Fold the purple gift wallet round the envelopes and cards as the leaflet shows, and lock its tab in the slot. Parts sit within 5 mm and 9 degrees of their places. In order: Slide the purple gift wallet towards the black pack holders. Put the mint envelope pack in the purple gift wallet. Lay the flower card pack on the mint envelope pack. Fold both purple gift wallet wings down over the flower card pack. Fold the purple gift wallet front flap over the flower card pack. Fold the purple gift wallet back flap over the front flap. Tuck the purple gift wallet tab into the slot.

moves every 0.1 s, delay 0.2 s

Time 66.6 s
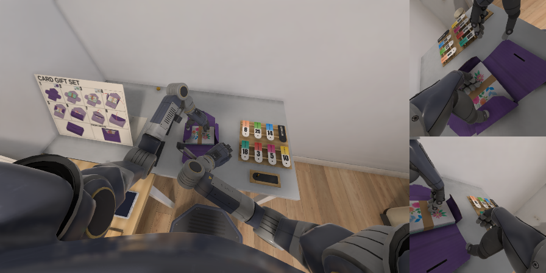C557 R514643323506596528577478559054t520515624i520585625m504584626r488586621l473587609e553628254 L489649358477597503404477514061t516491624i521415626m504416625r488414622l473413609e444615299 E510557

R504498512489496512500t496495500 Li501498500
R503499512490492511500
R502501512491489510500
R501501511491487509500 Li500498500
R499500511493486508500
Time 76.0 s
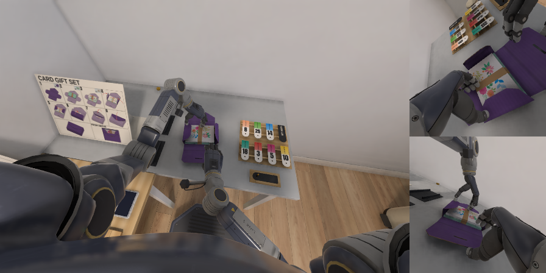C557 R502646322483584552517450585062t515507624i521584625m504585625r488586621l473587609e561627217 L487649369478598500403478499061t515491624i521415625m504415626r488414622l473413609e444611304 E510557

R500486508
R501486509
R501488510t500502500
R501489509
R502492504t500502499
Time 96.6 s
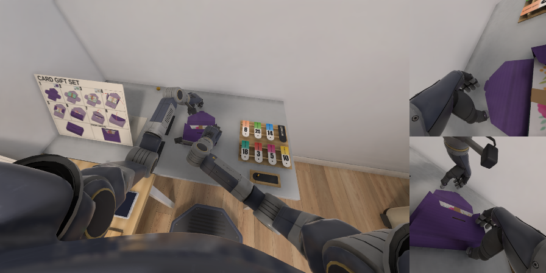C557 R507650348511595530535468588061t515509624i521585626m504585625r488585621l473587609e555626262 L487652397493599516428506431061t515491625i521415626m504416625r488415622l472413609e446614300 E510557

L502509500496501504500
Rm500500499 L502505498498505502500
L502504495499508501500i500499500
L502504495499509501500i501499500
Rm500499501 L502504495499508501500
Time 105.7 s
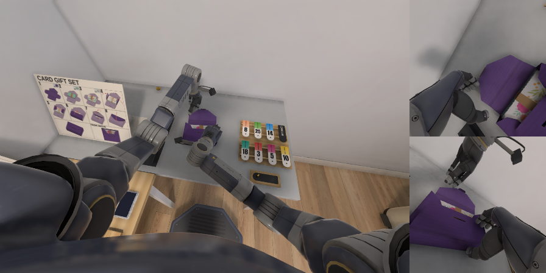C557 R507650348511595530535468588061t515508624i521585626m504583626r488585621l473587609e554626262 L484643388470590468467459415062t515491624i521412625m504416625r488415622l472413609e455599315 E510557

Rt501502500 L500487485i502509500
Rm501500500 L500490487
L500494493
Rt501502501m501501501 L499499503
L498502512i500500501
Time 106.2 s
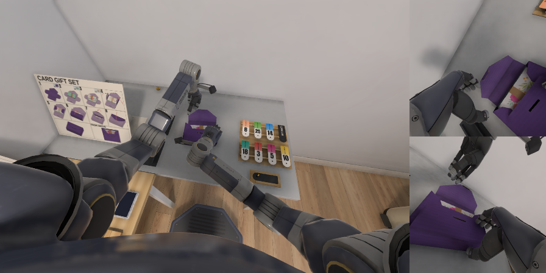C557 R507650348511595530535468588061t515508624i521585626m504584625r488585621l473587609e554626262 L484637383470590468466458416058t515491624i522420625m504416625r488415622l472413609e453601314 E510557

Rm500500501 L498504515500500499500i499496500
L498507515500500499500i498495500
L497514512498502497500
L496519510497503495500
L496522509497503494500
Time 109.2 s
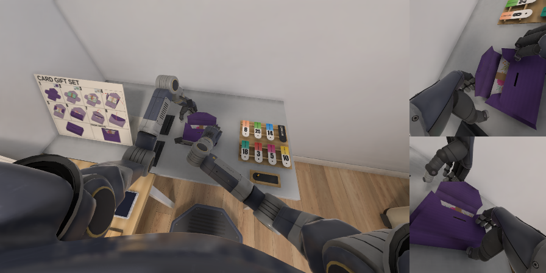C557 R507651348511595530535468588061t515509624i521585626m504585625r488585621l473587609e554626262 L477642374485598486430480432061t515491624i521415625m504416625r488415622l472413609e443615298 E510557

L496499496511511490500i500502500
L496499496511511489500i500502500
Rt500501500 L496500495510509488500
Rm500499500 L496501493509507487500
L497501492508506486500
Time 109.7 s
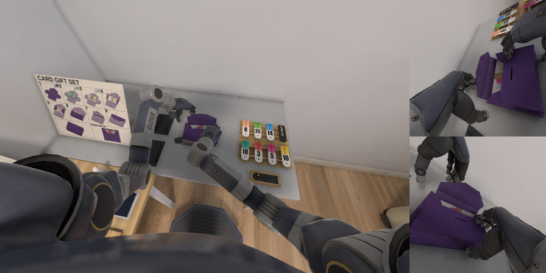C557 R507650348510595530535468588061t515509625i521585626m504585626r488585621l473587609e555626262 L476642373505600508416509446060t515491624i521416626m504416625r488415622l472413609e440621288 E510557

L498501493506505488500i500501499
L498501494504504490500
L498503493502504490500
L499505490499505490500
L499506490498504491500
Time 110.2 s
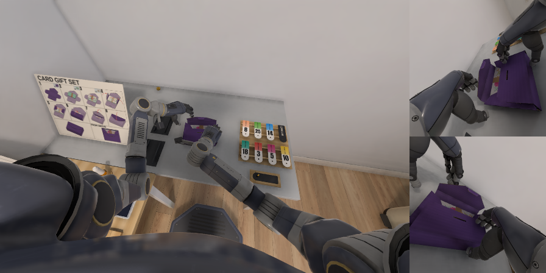C557 R507650348510595530535468588061t515509625i521585626m504585625r488585621l473587609e555626262 L475643370528594517416533456060t515491624i521416625m504416625r488415622l472413609e441625280 E510557

L499506491499503493500i500499500
L499507489499502495500
Rt501502500 L500508488499501497500i500499501
L500505492
hold
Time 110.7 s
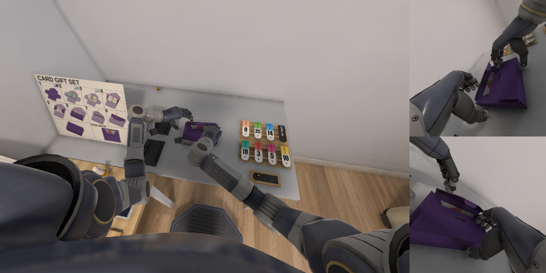C557 R507650348510595530535468588061t515509625i521585626m504585625r488585621l473587609e555626262 L475647364541590513419542460061t515491624i521415625m504416625r488415622l472413609e441626277 E510557

L501500499
Li500501500
hold
Rm500498500 Li500502500
Rt501501499 L501501499502499501500
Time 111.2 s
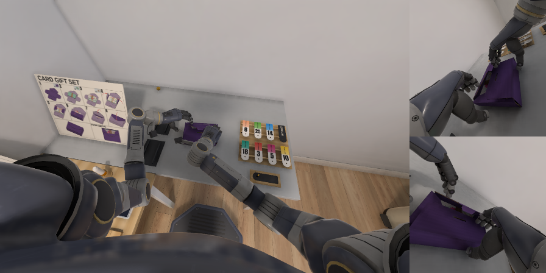C557 R507650348510595530535468588061t515509625i521585626m504585625r488585621l473587609e555626262 L475647364541590513419542460061t515491624i521415626m504416625r488415622l472413609e442626276 E510557

R501502498 L501503499505498502500
R501502497 L501504499506497502500
R501502497t501501500m500498500 L501505499507496502500i500501499
R501501497m500497500 L501505499505497502500
R500501496t500499501i500500499
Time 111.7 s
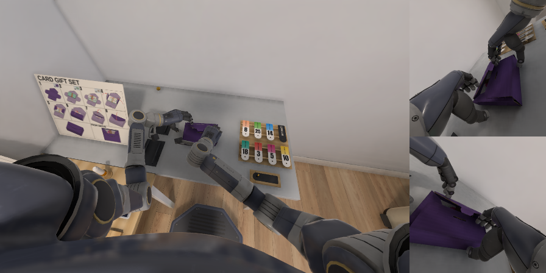C557 R507651347510595530535468588060t516510624i521584626m504586625r488585621l473587609e555626262 L475649364538590522420544460061t515491624i521415625m504416625r488415622l472413609e443628272 E510557

Rt499499501m500496500
Ri500501499 Li500503501
hold
Rm500495500
hold
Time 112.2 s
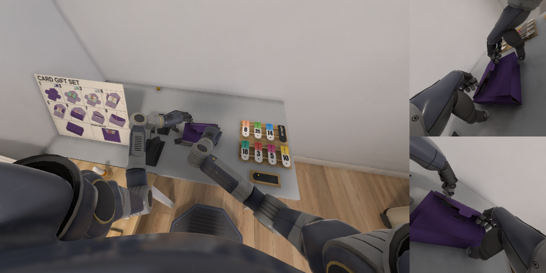C557 R507650347510595530535468588061t515509625i521584625m504586625r488585621l473587609e555626261 L475649364537590524420544460061t515491624i521415625m504416625r488415622l472413609e444628271 E510557

Ri501501501m500494500
Li501503500
Ri501501501
R500502498
Rm499494499 Li500503500
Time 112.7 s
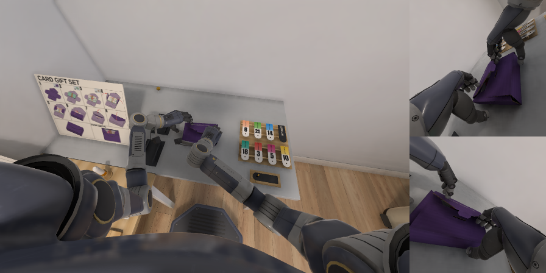C557 R507650347510595530535468588061t515509625i521584626m504585626r488585621l473587609e555626261 L475649364537590524420544460060t515491624i521415625m504416625r488415622l472413609e444628271 E510557

hold
hold
hold
Rm500496500
Ri500501499 L500500499
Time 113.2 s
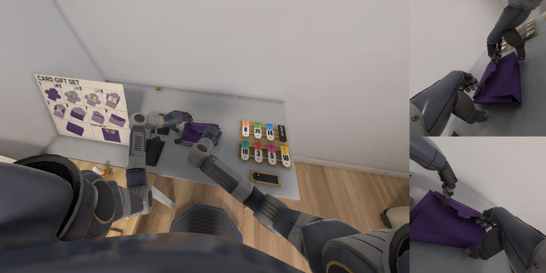C557 R507650347510595530535468588060t515509625i521585626m504584625r488585621l473587609e555626261 L475649364537590524420544460060t515491624i521415625m504416625r488415622l472413609e444628270 E510557

Rm500497500 L500498498
L500496497
L500495495
Ri501501500 L500496494
R501502497 L500498496498501499500
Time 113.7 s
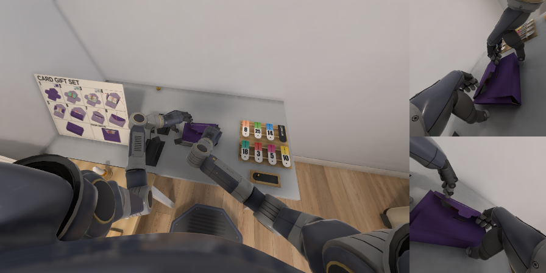C557 R507650347510595530535468588060t515509625i521585625m504584625r488585621l473587609e555626261 L475648363537590524419544460059t515491624i521417625m504416625r488415622l472413609e444628270 E510557

R501502496m501498500 L500499499496503497500i499500500
R501502495 L499500501494504496500i499499500
R501501495i500499500 L499500502493504496500
R501501495 L500500501494503496500i500499500
R501501496 L501500500495503497500
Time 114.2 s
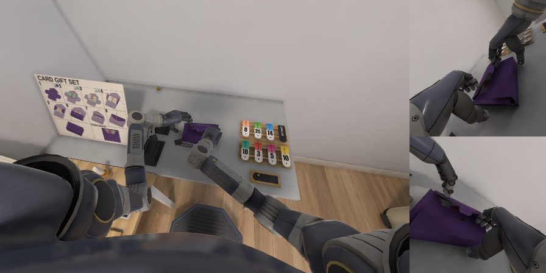C557 R507651345510595530535468588061t515509625i522586625m505585625r488585621l473587609e555626260 L475648363543589514420545460060t515491624i520416625m504416625r488415622l472413609e442627274 E510557

Rm499497500e502499502 L501501499
L501503498i501499500
L501503500
R501501498 L500502502
L501501503
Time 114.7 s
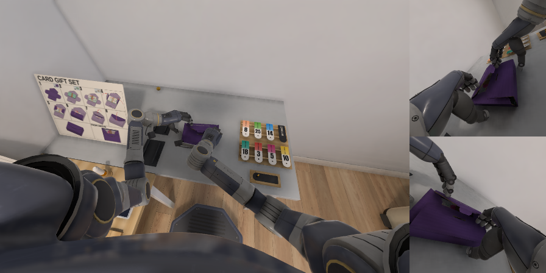C557 R507651345510595530535468588061t515509625i522585625m504585625r488585621l473587609e556626260 L475649363546589509420545460060t515491624i521415625m504416625r488415622l472413609e441626276 E510557

L501500503
Li500501500
hold
hold
L501497500501496499500
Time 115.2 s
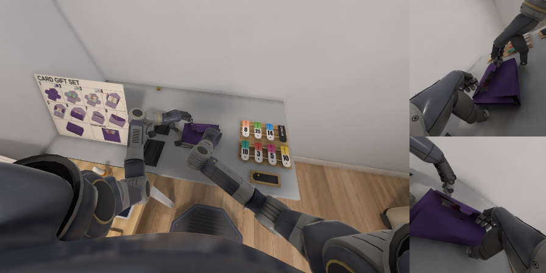C557 R507651345510595530535468588061t515509625i522585625m504585625r488585621l473587609e556626260 L475649364545589509420545460061t515491624i521415625m504416625r488415622l472413609e441626278 E510557

L502495500502492499500
L502495500503492499500i499502500
L502495501503493499500
L502496503502493499500
Rm499497500 L503497504502493499500
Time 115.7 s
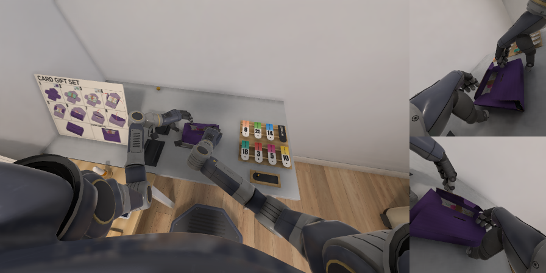C557 R507651345510595530535468588061t515509625i522585625m504585625r488585621l473587609e556626260 L475647365546587517426548453060t515491624i521416625m504416625r488415622l472413609e443627273 E510557

L505498502502495499500i501500500
L506499500
L507499499
L507499498
L507500498
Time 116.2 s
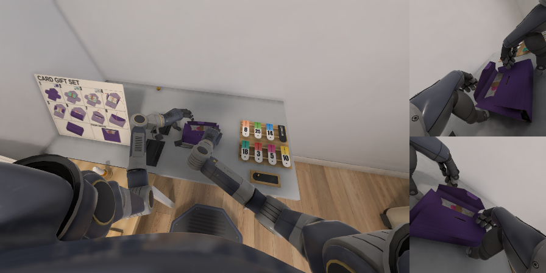C557 R507651345510595530535468588061t515509625i522585625m503584625r488585621l473587609e556626260 L477647367545586523430550449061t515491624i521416625m504416625r488415622l472413609e445628270 E510557

L507500499
Rm501498500
Li500499500
L502500498
Rm501498500 Lt503497500
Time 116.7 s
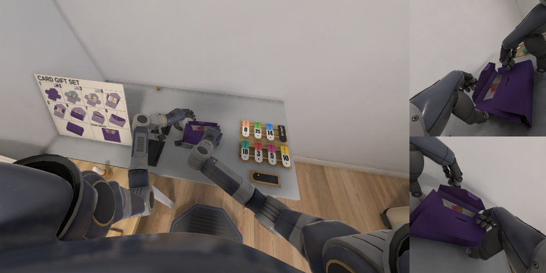C557 R507651345511595530535468588060t515509625i522585625m503584625r488585621l473587609e556626260 L479647367545586523430550449063t513493624i521415625m504416625r488415622l472413609e445628270 E510557

Rm502498500 L502499499
L499497500498503501500t504496500i500501500
R501501498m501499500 L495495500497506502500
Ri499500500 L494496500498506501500
R501501499 L496498499499505500500
L497500497499505500500t499500500
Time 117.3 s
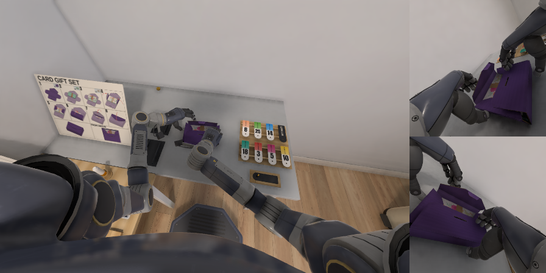C557 R507651345510595530535468588060t515509625i522585625m505584625r488585621l473587609e556626260 L478646366545588518426547452060t516491624i521415625m504416625r488415622l472413609e443627274 E510557

L498502495500505501500t498501500
L499504494502504502500t498502500
Rm500500501 L500505494504503502500
Rm499500501 L500505495506502503500
L500504496507501504500
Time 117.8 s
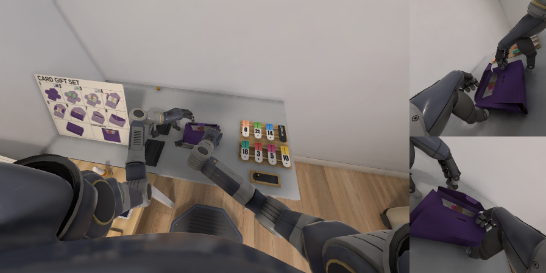C557 R507651345510595530535468588060t515509625i521585625m505584625r488585621l473587609e556626260 L477647365545588515422547459060t515490624i521415625m504416625r488415622l472413609e443627275 E510557

L501504496507500505500i499501500
L501503496506499505500
hold
Rm499500500 L500501499
hold
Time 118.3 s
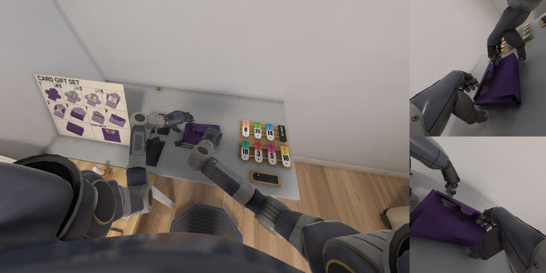C557 R507651345510595530535468588061t515509625i521585625m504584626r488585621l473587609e556626260 L477649363538589525418545465061t515491624i520415625m504416625r488415622l472413609e444628270 E510557

hold
L501501499i501501500
L501501499500500501500
R500501499 L501502499500499502500
R499501499
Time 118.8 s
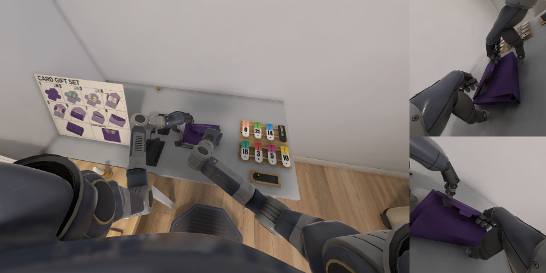C557 R507651345510595530535468588061t515509625i521585625m504585625r488585621l473587609e556626260 L476650363538589525418545465061t515491624i521415625m504416625r488415622l472413609e444628270 E510557

R498500500m501500500 L501501500i500502501
R497500500 L501501501501500501500
R496500500 L501501501
R496500501i501500501 L501501501500500501500
R496499501 L501500502
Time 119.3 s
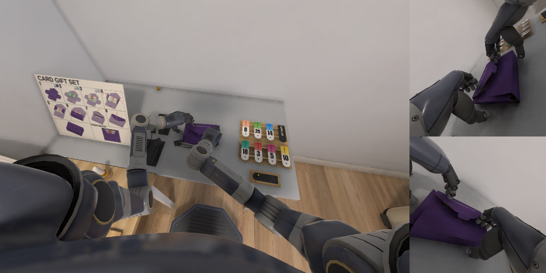C557 R506651345511595530535468588061t515509625i520584625m504586625r488585621l473587609e555626261 L476650364537589526418544464061t515491624i521415626m504416625r488415622l472413609e444628270 E510557

R496499500m500498500 L501500502500500501500
Li500501499
Ri501501500
Rm501497500
hold
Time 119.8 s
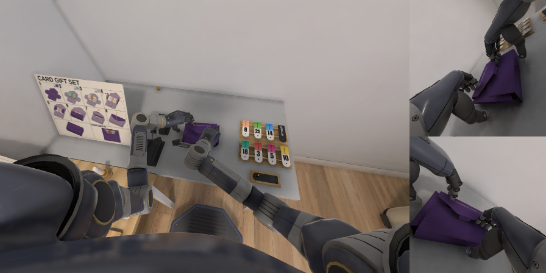C557 R505651345511595530535468588061t515509625i521584626m504586625r488585621l473587609e554626262 L476650365536590526417543464061t515491624i521415626m504416625r488415622l472413609e444628271 E510557

hold
R500500500i501502499m500497500
R500500501 L501500500
R500501502
R501501502 L501500500
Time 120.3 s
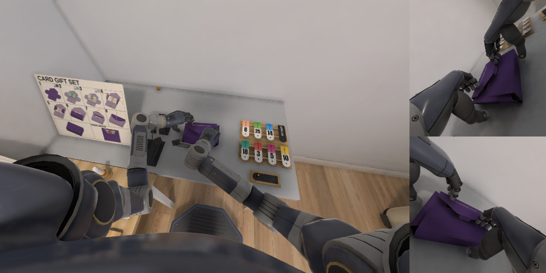C557 R505650345510595530535468588060t515509625i521584625m504585625r488585621l473587609e554626263 L476650365536590526417543464061t515491624i521415625m504416625r488415622l472413609e444628271 E510557

hold
R500500500i501502500 Li501502501
Rm500500501
L500500499
Ri501502501m500501501
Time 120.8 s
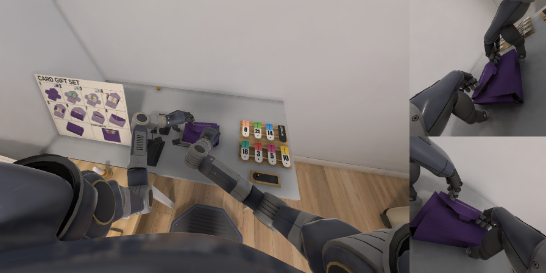C557 R505651346511595530535468588060t515509625i521584625m504583625r488585621l473587609e554625263 L477650365536590526417543464061t515491624i521415626m504416625r488415622l472413609e444628271 E510557

R501499500m500501500
R502499501 L501500499i501502500
R503499501m500501500
R504499501m500501500
R505499502m500501500
